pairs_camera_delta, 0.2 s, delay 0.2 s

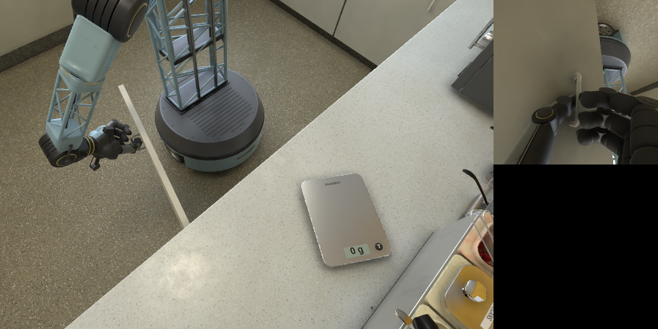R -406 -86 1120, 46 -15 87, -74 -61 29, 0, tips 0 0 176, 30 14 133, 0 15 133, -30 14 133. Camera 1157, 5 -48 -88

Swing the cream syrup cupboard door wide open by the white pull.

position x=-55 y=+35 z=-22 rotation rx=+0.0 ry=-3.8 rz=-6.1 thumb thumb_x=+0 thumb_y=+1 thumb_z=+0 index index_x=+0 index_y=+0 index_z=+0 middle middle_x=+0 middle_y=+0 middle_z=+0 ring ring_x=+0 ring_y=+0 ring_z=+0
